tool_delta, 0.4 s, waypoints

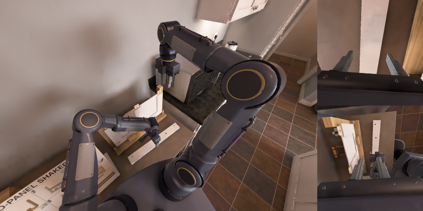R 39 340 450, 0 100 -1, 69 -1 -72, 28. L -39 756 318, 0 100 0, -62 0 79, 79. Base. Head -29 49. Camera 1596, 0 75 66, 100 0 0

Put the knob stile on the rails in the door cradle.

R500500500500500500500 L500500545 B500500500 E500500
